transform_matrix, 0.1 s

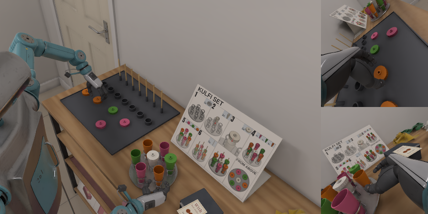R 518 17 83, 20 92 -34, 98 -21 0, 30, tips 15 16 124, 15 78 125, 7 44 74. L 247 605 40, 0 0 -100, -83 56 0, 58, tips 15 -11 124, 21 -83 126, 4 -83 125. Base. Camera 463 -661 1083, 7 74 -67, 100 -9 1
right matrix: 0.075 0.978 0.196 0.518 0.336 -0.210 0.918 0.017 0.939 -0.003 -0.344 0.083; gripper: 0.030; thumb: 0.015 0.016 0.124; index: 0.015 0.078 0.125; middle: 0.007 0.044 0.074
left matrix: -0.558 -0.830 -0.004 0.247 -0.830 0.558 -0.004 0.605 0.006 0.001 -1.000 0.040; gripper: 0.058; thumb: 0.015 -0.011 0.124; index: 0.021 -0.083 0.126; middle: 0.004 -0.083 0.125
base: 0.000 0.000 0.000

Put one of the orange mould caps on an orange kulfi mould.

right matrix: 0.075 0.978 0.197 0.518 0.336 -0.210 0.918 0.017 0.939 -0.002 -0.344 0.083; index: 0.015 0.077 0.125
left matrix: -0.559 -0.829 -0.004 0.247 -0.829 0.559 -0.003 0.605 0.005 0.001 -1.000 0.026; gripper: 0.052; thumb: 0.015 -0.013 0.124; index: 0.021 -0.083 0.125; middle: 0.004 -0.082 0.125
